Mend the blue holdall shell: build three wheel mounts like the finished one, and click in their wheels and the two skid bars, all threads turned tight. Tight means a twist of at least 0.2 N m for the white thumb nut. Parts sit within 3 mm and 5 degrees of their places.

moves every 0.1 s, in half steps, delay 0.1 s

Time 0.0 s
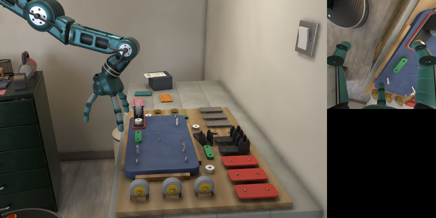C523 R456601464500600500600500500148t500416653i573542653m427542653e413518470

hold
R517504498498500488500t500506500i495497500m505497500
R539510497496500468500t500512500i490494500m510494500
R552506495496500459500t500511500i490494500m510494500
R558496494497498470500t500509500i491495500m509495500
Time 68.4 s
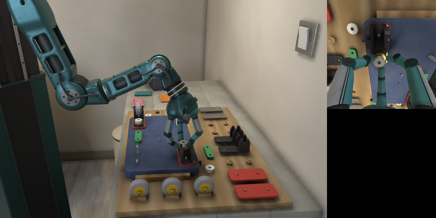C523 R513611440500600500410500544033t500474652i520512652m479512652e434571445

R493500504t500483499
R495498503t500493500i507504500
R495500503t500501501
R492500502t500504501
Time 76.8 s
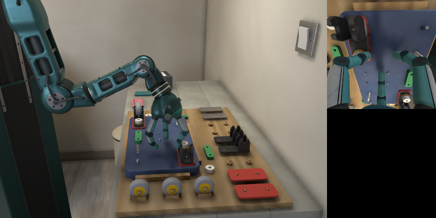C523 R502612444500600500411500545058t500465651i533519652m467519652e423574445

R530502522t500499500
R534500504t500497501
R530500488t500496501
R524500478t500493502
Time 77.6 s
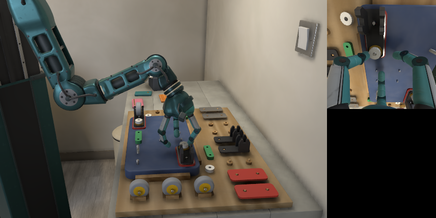C523 R511612444500600500410500544061t500459653i533519652m467519652e431572446

R493500492t500499500
Rt500502499
Rt500504499
Rt500505499
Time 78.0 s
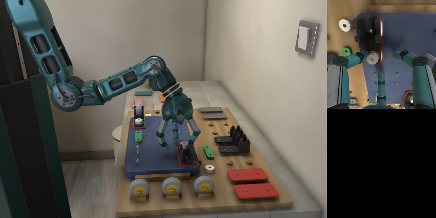C523 R510613442500600500410500544063t500457653i533519652m467519652e431572445

R499500498t500506499
R491498491t500506499
R481498485t500506499
R473500487t500506499
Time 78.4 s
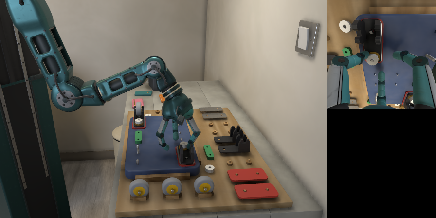C523 R510613441500600500410500544062t500459653i533519652m467519652e430572445

R469502497t500507498
R467500511t500508498
R471500522
R483500532t500508499
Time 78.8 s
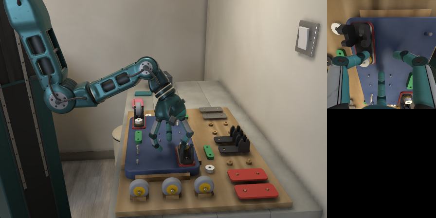C523 R504613441500600500411500545060t500462652i533519652m467519652e425573444

R497500536t500503500
R514500534
R524502523t500497501
R531500511t500495501
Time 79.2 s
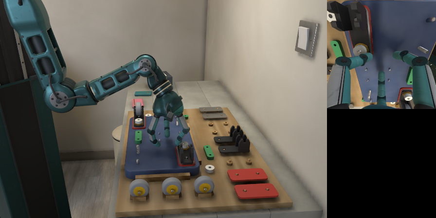C523 R504613447500600500410500544055t500468651i533519652m467519652e425573445

R533500498t500492501
R530500484t500491501
R524500473t500489502
R511500467t500489502
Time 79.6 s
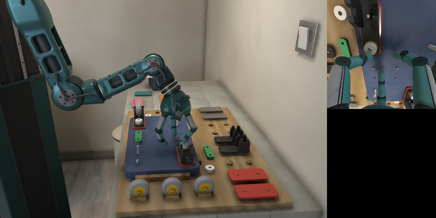C523 R510613448500600500410500544057t500466651i533519652m467519652e430572446

R501500463t500491502
R495500473t500495501
Rt500499500
Rt500504499
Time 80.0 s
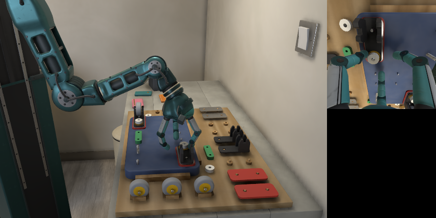C523 R510613442500600500410500544064t500456653i533519652m467519652e431572445

Rt500506499
hold
Rt500505500
R502500499500496500500t500499500i495497500m504498500
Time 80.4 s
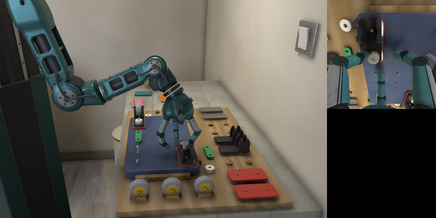C523 R511613442500600500410500544062t500459653i533519652m467519652e431572445

R509500495500488500500t500499500i491495500m509495500
R514500492500482500500i490494500m510495500
R516500491500480500500i490494500m510494500
R516502491500478500500i490494500m510494500
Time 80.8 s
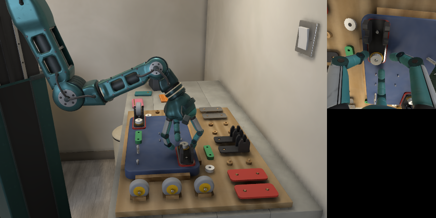C523 R512613441500600500407500536049t500458653i525514652m475514652e432572444

R518500490500478500500t500501500i493496500m507496500
R514500492500484500500t500511498i492495496m507496496
Rt500503500i498499500m501499500
Rt500505500i500500501m499501501
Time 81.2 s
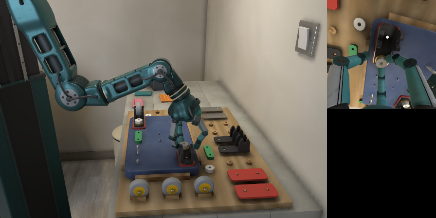C523 R515613439499600500403499523033t500464652i517510652m483510651e434571444

Rt500507501i501501501m498501502
Rt500512500m498501500
Rt500512500
Rt500513500
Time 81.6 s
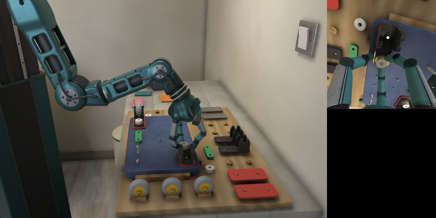C523 R516613439500600500403500524030t500473653i518511653m481511652e434571443

Rt500509496i485491493m514492494
R500500500500510500500t500517490i471483482m529483483
R500500500500530500500t500521487i467481477m532481479
R500498500499548498500t500516491i473484483m526485484
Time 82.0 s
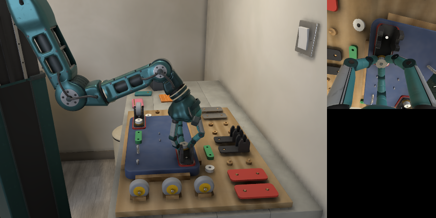C523 R515613439500600500404500529020t500481651i515509652m484509651e434571444

R501498502499560498500t500518490i471483480m529483480
R501498502500562500500t500520488i468481476m532481476
R503498501500558500500t500518490i471483480m529483480
R503498501500542500500t500520488i468481476m532481476
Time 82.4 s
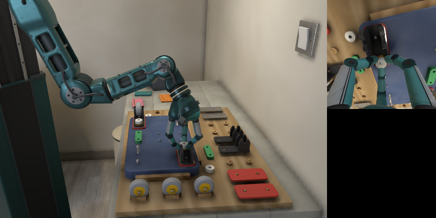C523 R515613439500600500424500565019t500482650i515509652m484509652e437570445

R503498501499522498500t500523487i466480473m535479473
Ri466479473m535479473
Rm535479473
Ri466479472m535479472
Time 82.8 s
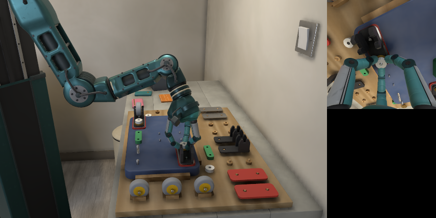C523 R515613439500600500434500575019t500482650i515508652m484509652e439569446

Rt500512494i481488489m519488489
R502496499t500499500i499500500m501500500
Ri501500500m499500500
R500498500t500499500i501500500m499501500
Rt500498500i501500499m499501499
Rt500497500i501501499m498501499
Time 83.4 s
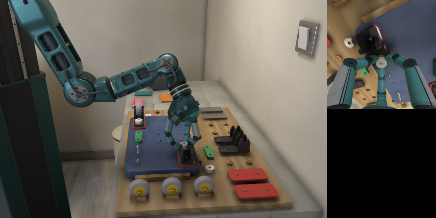C523 R515613439501600500434500575025t500479651i518510653m482511652e439569446

Rt500494501i507504499m495503500
hold
Ri505503500
hold
R500500500501498502500
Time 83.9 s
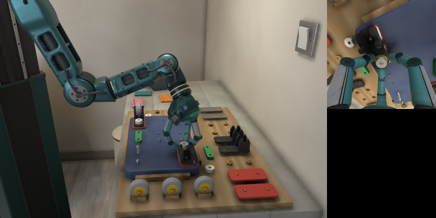C523 R515613439501600500434501575036t500474652i524514652m477513652e439569446

R500500500501496502500
R500500500500484500500
R500500500500466500500
R500500500500450500500
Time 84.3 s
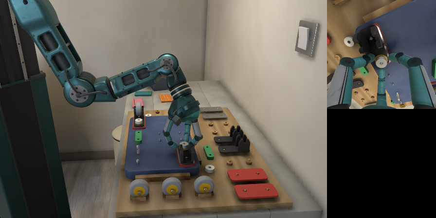C523 R515613439500600500430500572037t500474652i524514652m477513652e439570446

R500500500500438500500t500499500
R499500498499438498500
R499500498499448498500
R500500500500466500500
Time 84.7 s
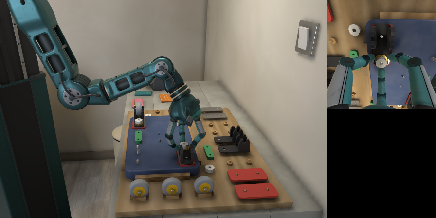C523 R515613439500600500408500538038t500473652i524514652m477513652e435571444

R500500500500484500500
hold
hold
Rt500501500i498499500m502499500
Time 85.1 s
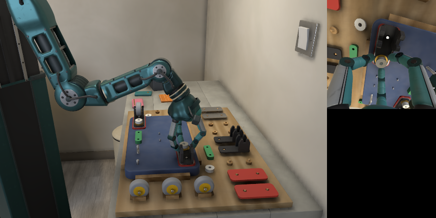C523 R515613439500600499403500523038t500473652i524514652m477513652e434571443

Rt500507500i493496500m507496500
Rt500511500i490494500m509495500
Rt500506498i492495496m509495496
Rt500500501i499500500m501500500
Rt500506498i492495497m509495496
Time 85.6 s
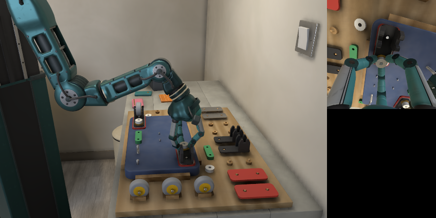C523 R515613439500600499403500524023t500480652i517510651m483510652e434571443

Rt500518492i479488489m522487488
Rt500527484i468481476m533481475
R500498500500502500500t500528483i467481474m534480473
R502498499500520500500t500527484i469482475m533481474
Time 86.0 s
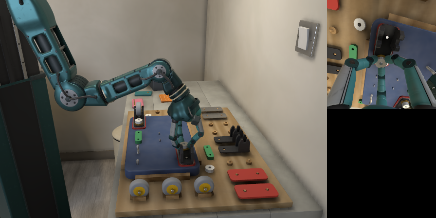C523 R515613439500600499403500524019t500482652i515508651m485509652e434571444

R502500499500540500500t500526484i469482476m532481475
R502500499500556500500t500526485i470483477m532482476
R502500499500562500500
R502500499500560500500
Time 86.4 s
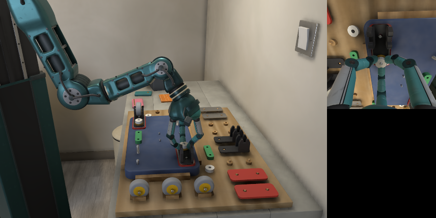C523 R515613439500600500414500551019t500482651i515508651m485509652e435571445

R502498499500552500500
R502498499500532500500
hold
hold
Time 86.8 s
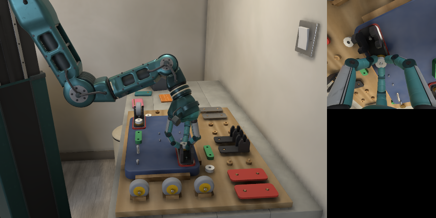C523 R515613440500600500433500574019t500482652i515508651m485509652e439570446

Rt500519490i477486485m525485484
Rt500507497i491495496m509495496
Rt500499500i501500500m499500500
R502498499500502500500t500499500
Rt500498499i501501499m499501499
Ri501501499m499501499
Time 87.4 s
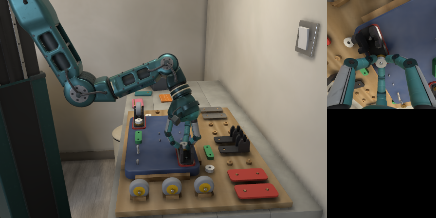C523 R515613440500600500434500575024t500479652i517510652m482510652e439569446

Rt500495500i505503500m495503500
Rt500495501i506504500m494504500
Rt500496501i505503501
Rt500498501m498501501
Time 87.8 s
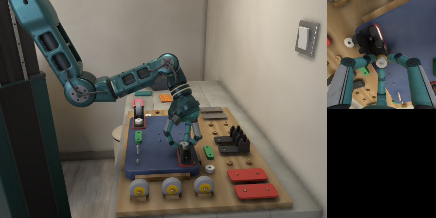C523 R515612439500600500434500575034t500475652i522513652m477513652e440569446

R500500500500498500500
R500500500500496500500t500499500
R500500500500492500500
R497500499500476500500
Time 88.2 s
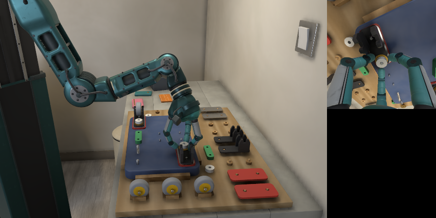C523 R515612439500600500433500574038t500473652i523514652m476514653e440569446

R497500499500458500500
R500502500500444500500
R500500500500438500500
R500500500500442500500
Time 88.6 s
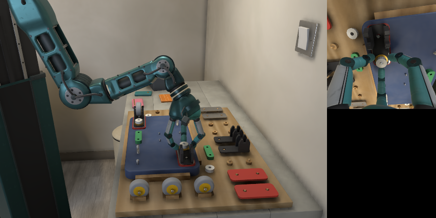C523 R515613440500600500413500549038t500473652i524514652m476514653e437570445

R500498500501454497500
R500500500502474499500
R500500500500490500500
hold
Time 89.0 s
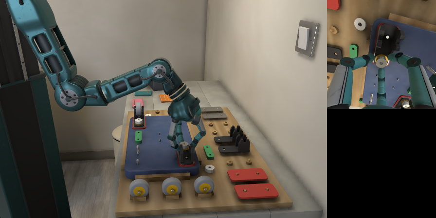C523 R515613440500600500403500523038t500473652i524514652m476514653e434571443

hold
Rt500502500i498499500m503498499
Rt500508500i493496500m505497499
Rt500510500i491495500m505497500
Rt500505500i496497500m504498500
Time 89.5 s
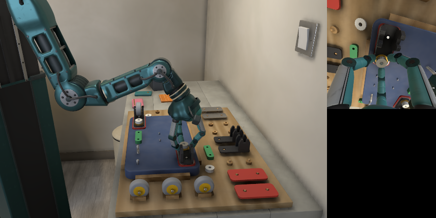C523 R515612440500600500403500523029t500478652i520512653m480512652e434571443

Rt500502500i496498500m504498500
Ri499499500
Rt500512495i486492492m513492493
Rt500521489i474485483m525486484
R499502498500504500500t500525486i470482478m529483479
R499500498500520500500t500523487i472483480m527484481
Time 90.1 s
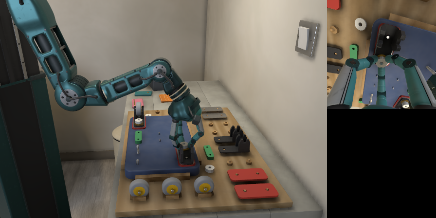C523 R515613440500600500403500523020t500482652i516509652m484510652e434571443

R497500499500540500500m526485482
R497500499500556500500t500522488
R497500499500564500500
R497500499500562500500i472484481
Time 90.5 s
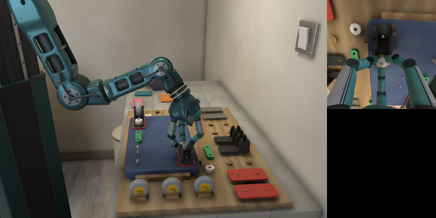C523 R516613439500600500411501546019t500483652i516509652m484509651e435571445

R497500499500552500500
R498500501500532500500i473484481
hold
hold
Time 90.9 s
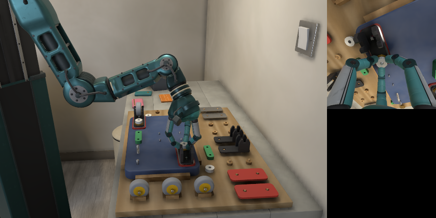C523 R516613439501600500433501574019t500483652i516509652m484509651e439570446

hold
Rt500511495i485491492m514492493
Rt500501500i499500500m501500500
R497500499501502502500t500499500i501500500m499500500
Rt500499500i501501500m499501500
R499500498t500499499i501501499m499501499
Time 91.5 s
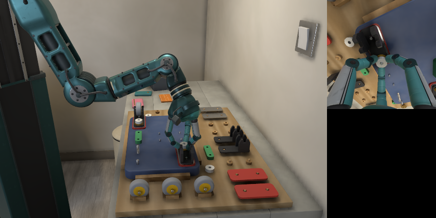C523 R515613440500600500434500575023t500481653i517510652m482510652e439569446

Rt500498499i502501499m498501499
Rt500493500i506503500m494503500
Rt500492500m494504500
Rt500495501m496502501
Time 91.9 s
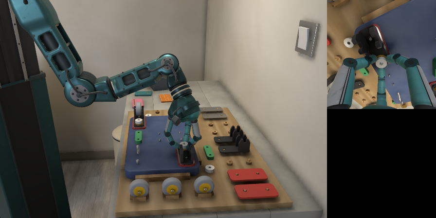C523 R515613439500600500434500575029t500477652i519511652m480512652e440569446

Rt500499500
R501500502500498500500
R500500500500496500500
R500500500499484498500
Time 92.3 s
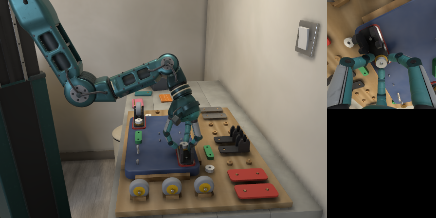C523 R515613439500600500433500575038t500473652i523513652m476514652e440569446

R500500500499466498500
R500500500500448500500
R500500500500438500500
R500500500500440500500
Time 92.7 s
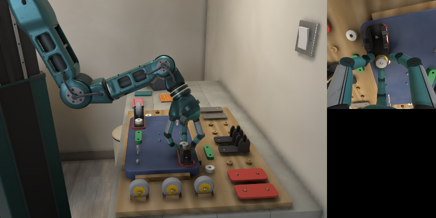C523 R515613439500600499415500553038t500473652i523513652m476514653e437570445

R500500500502448499500
R500498500502464499500
hold
R499500498500496500500
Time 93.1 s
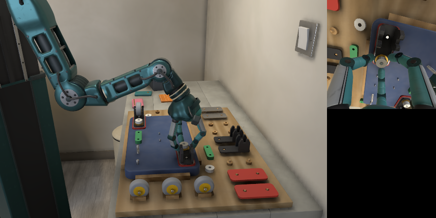C523 R515612440500600500403500523038t500473652i523513652m476514653e434571444

hold
hold
Rt500505500i496498500m505497500
Rt500511500i491495500m510494500
Rt500503499i495497498m505497498
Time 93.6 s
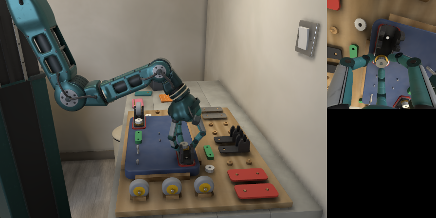C523 R515613439500600500403500523036t500474652i523513652m477513653e434571443

Rt500513495i483490492m517490492
Rt500521488i474485482m527485482
Rt500527484i469482476m533481475
R500498500500512500500t500521489i475486483m526485482
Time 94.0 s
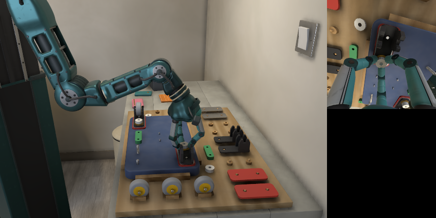C523 R515613439500600500403500523020t500481651i515509650m484509651e434571443

R501498502500530500500t500518491i478487486m525486484
R499498503500548500500t500517492i479488487m524486485
R499498503500560500500t500519490i476486484m526485482
R501500502500562500500t500522487i473484480m529483479
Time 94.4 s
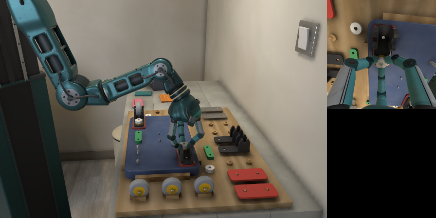C523 R515613439500600500409500541019t500482651i514508650m484509651e435571444

R501500502500558500500t500525485i470483477m532481476
R501498502500544500500
R501498502498522501500t500524486
hold
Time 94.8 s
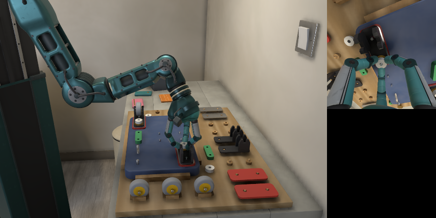C523 R515613439500600500431500573019t500483650i514508650m483510651e439570446

R501498502500502500500
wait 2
Rt500513494i484491491m518490490
Rt500499500i499500500m501500500
Ri501500500m499500500
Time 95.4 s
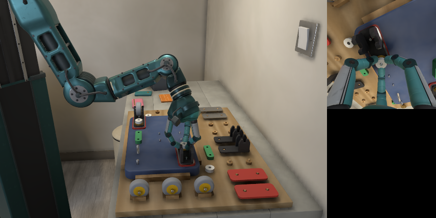C523 R515613439500600500433500575019t500482651i514508650m483510651e439569446

Rt500499500i501501500m499501500
Rt500499499i501501499m499501499
Rt500498499i501501499m498501499
Rt500497500i502501500m497502500
Ri502501500
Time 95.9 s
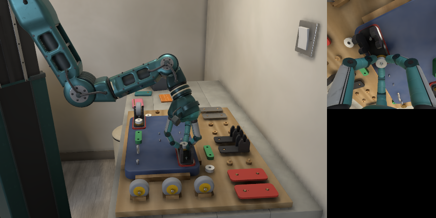C523 R515613439500600500434500575025t500479651i517510651m481511651e439569446

Rt500499500
Rt500499501i503502501
R500500500500498500500t500497501i503502501m498501501
R500500500500496500500i503502501
R500500500500484500500t500497501i503502501
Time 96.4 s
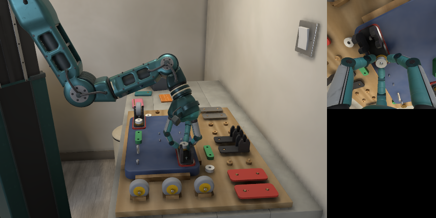C523 R515613440500600500433500575032t500476652i521512651m478512652e439569446

R499500498500466500500
R499500498500450500500
R500498500500440500500
R500500500500440500500
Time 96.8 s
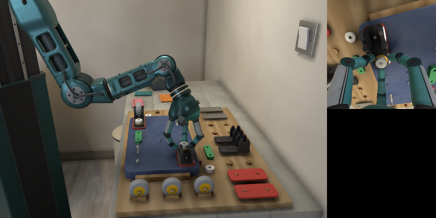C523 R515613439500600500419500558037t500473652i523513652m477513652e437570445

R500500500500448500500
R500500500502464499500
R500500500502482499500
hold
